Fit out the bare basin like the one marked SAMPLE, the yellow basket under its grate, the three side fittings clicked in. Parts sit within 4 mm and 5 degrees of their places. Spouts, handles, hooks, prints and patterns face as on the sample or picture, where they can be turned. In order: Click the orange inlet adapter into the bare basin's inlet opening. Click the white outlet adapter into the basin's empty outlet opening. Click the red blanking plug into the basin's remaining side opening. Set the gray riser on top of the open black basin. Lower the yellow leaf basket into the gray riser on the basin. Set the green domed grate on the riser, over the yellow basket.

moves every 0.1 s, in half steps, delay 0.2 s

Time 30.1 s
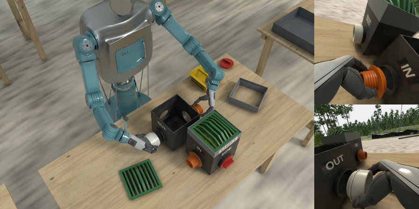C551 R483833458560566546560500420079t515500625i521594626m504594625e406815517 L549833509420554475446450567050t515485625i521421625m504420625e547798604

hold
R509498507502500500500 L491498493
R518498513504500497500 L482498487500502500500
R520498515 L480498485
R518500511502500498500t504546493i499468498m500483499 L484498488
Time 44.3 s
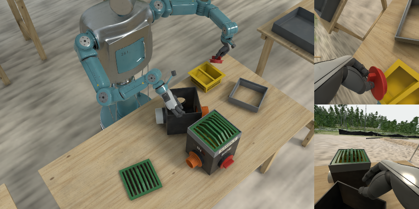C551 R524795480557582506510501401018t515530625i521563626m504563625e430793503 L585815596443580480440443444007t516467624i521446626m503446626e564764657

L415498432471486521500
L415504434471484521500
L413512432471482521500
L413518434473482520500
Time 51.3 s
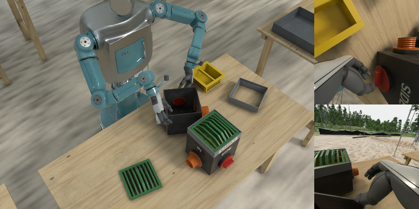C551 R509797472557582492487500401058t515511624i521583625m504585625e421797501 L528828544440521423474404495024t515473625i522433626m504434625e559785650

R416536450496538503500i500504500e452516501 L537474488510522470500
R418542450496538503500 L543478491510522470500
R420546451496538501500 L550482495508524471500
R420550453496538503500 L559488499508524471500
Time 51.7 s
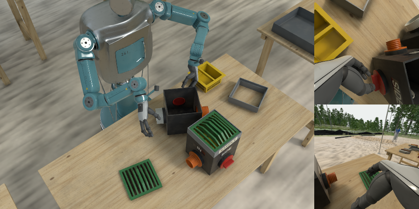C551 R488803459552581474458498409093t515493624i521601625m504601625e410801501 L534822542435543437449414494024t515473625i521433626m504434625e562782643

R420552453496538503500 L563492503508524471500
R420552455498536502500e463510508 L569494504508524471500
R419552458498536502500e465508507 L572496507508524471500
R417550462498538502500e471508508 L576500509508524471500
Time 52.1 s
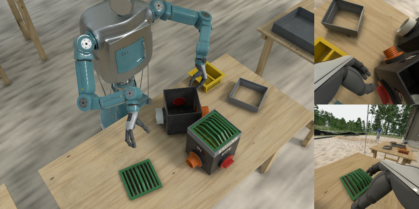C551 R470813449542581459435496424093t515493624i521601625m504601625e401805504 L546820542436560451432427500024t515473625i521433626m504434625e564778638

R416548466500538502500e473508510 L581504512506524471500
R419542470502534502500 L585508512506524471500
R427534475502530502500 L585508513508524471500
R445524484500522502500 L583508512507522469500
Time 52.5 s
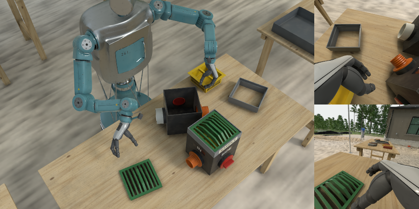C551 R455822441531581450419495441093t515493624i521601625m504601625e395806505 L560820544442573464420441508024t515473625i521433626m504434625e566774637

R464514491500516502500 L583510512507522469500
R483506496 L583510512507522469500
R496502499 L580512510507522469500
L578510506507522469500
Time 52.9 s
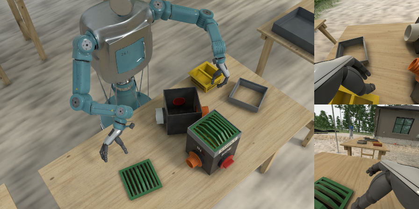C551 R440829436519582446409494459093t515493624i521601625m504601625e391807507 L581823548456587479411461522024t515473625i521433626m504434625e566773636

L576508505509522468500e502492488
L571506503509522468500e502492486
L565506500510522470500e500498486
L559506499508520471500e500500486
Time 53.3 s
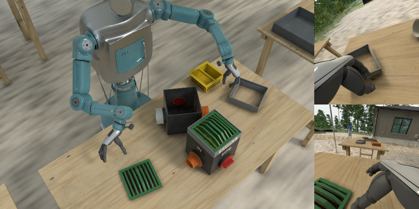C551 R439829436519582446409494460093t515493624i521601625m504601625e391807507 L598825550474596490409479535024t515473625i521433626m504434625e566772634

L550506498508516473500
L538502498505512479500
L524502498504508487500
L512500498501504494500
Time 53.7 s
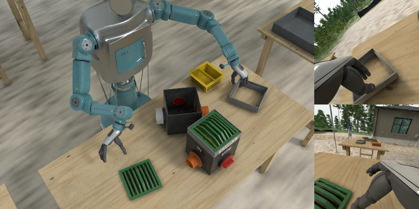C551 R439829436519582446409494460093t515493624i521601625m504601625e391807507 L612826550494600499412495547024t515473625i521433626m504434625e566771631

L502500500500502498500
hold
hold
hold
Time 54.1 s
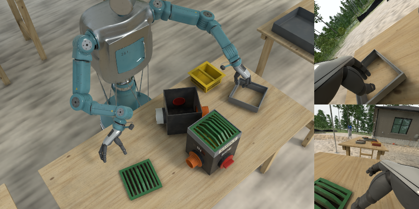C551 R439829436519582446409494460093t515493624i521601625m504601625e391807507 L615826550500600501414500551024t515473625i521433626m504434625e566771630

B504502500
B514506500
B528511500
B541516499
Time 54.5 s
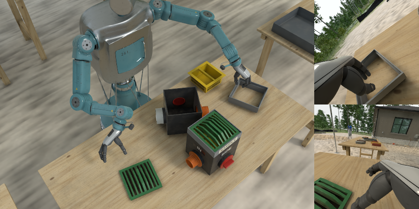C551 R439829436519582446409494460093t515493624i521601625m504601625e392807506 L615826550500600500414500551024t515473625i521433626m504434625e567771630

L504504497 B549520499
B550521499
B546519500
B537515500
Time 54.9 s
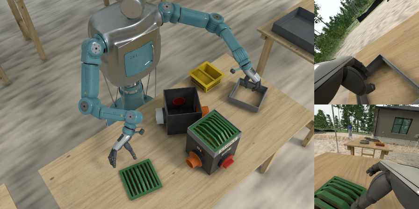C551 R454829427519582446409494460093t515493624i521601625m504601625e407807498 L630827541500600501414500551024t515473625i521433626m504434625e582771621

B524509500
B509503499
hold
hold
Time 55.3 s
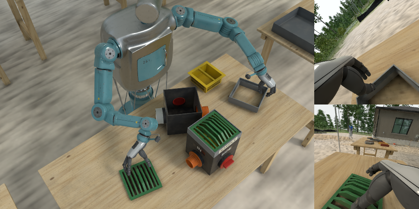C551 R470829418518582446409494460093t515493624i521601625m504601625e423807489 L646827532500600501414499551024t515473625i521433626m504434625e598771612

R500500500
hold
hold
hold
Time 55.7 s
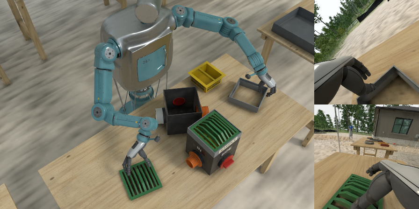C551 R470829418518582446409494460093t515493624i521601625m504601625e422807489 L646826532500600500414500551024t515473625i521433626m504434625e598771612

L502514500
L502528500
L502540498
L502546500
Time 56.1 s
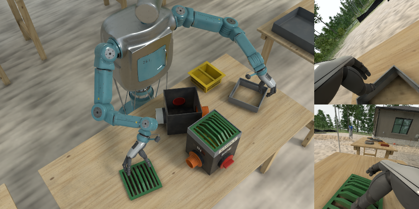C551 R470829418518582446409494460093t515493624i521601625m504601625e422807489 L646827532500600500414500551024t515473625i521433626m504434625e598772611

L502544500
L500540500
L500532498
L500526500
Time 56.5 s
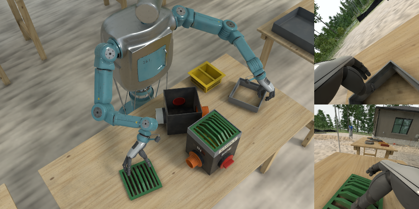C551 R470829418518582446409494460093t515493624i521601625m504601625e422807489 L647836531500600501414499551024t515473625i521433626m504434625e597775610

L500514500
hold
L500500500
hold
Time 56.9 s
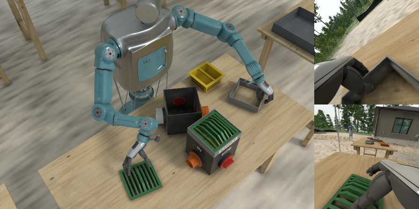C551 R470829418518582446409494460093t515493624i521601625m504601625e422807489 L647842531500600501414500551024t515473625i521433626m504434625e596778608

hold
Lt500494500i500507500m500505500
hold
Lt500495500i500507499m500505500
Lt500495500i500507499m500505500
Lt499500500i500506500m500505500
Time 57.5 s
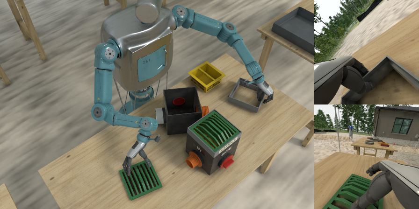C551 R470829418518582446409494460093t515493624i521601625m504601625e422807489 L647842531500600500414500551014t515468625i521439626m504438625e596778609

Li500505500m500505500
Li500500499m500505500
Lm500505500
Lt500497499i500502499m500500499
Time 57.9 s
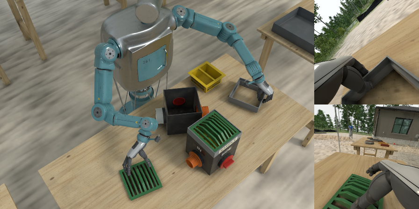C551 R470829418518582446409494460093t515493624i521601625m504601625e422807489 L647842531500600500414500551009t515468625i521444626m504443625e596778609

Lt501489497i500507498m500502498
Lt502482494i499511496m500504497
Lt502478492i499513495m500507497
L500490500t502479493i499513495
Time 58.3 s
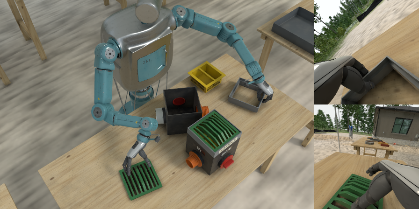C551 R470829418518582446409494460093t515493624i521601625m504601625e422807489 L647842531500600501414500551007t515467624i521446625m504445625e596778609

L500474500t502480493
L500456498
L498442498500502502500
L485434492505508505500
L462428478510516511500
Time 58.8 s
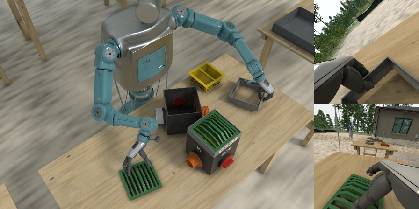C551 R470829418518582446409494460093t515493624i521601625m504601625e422807489 L646837531500600500414500551006t515467624i521446625m504446625e596776610

L438430465512522514500e507464477
L423434459510526515500
L417438458510526515500m501504498
L415444459508524513500
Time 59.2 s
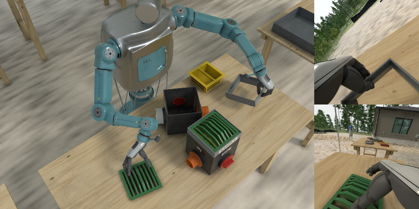C551 R470829418518582446409494460093t515493624i521601625m504601625e422807489 L639823527494600506420492559006t515468625i521448625m504447624e598770608

L411446459506524511500
L409450461506524511500
L409452461505526509500
L407454462505526509500e494480462
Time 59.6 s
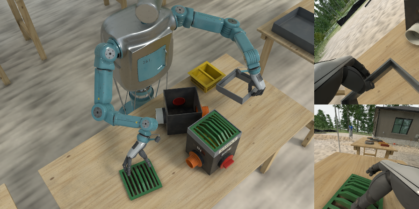C551 R470829418518582446409494460093t515493624i521601625m504601625e422807489 L621811519488598512433483572006t515468625i521448625m505446624e598766602

L405456462503524508500e494476460
L403458464503524506500
L403460464503524506500
L403462462501524506500
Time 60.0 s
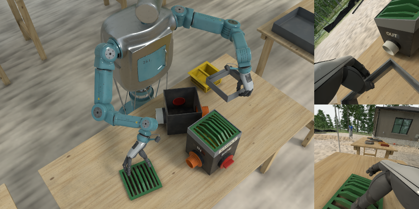C551 R470829418518582446409494460093t515493624i521601625m504601625e422807489 L604803512485597517446478581006t515468625i521448625m505446624e597762595

L401464461501522504500
L401468463502522502500
L401470461502520502500
L401472461502520502500
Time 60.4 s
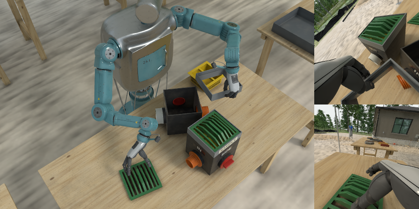C551 R470829418518582446409494460093t515493624i521601625m504601625e422807489 L581794503486597520464476590006t515468625i521448625m505446624e593760584

L399474461502518500500e460478437
L399478459502516498500t502477492m500503499e456476438
L398482457502516498500
L398486457502516498500
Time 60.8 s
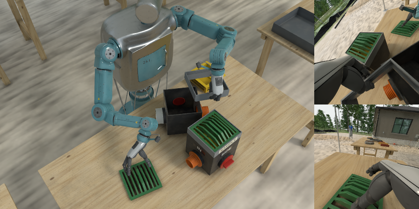C551 R470829418518582446409494460093t515493624i521601625m504601625e422807489 L560788495489597523477475594006t515468625i521448625m505446624e586757571

L402494458502514498500
L411502461502510498500
L430512468502508498500
L456520478502504498500
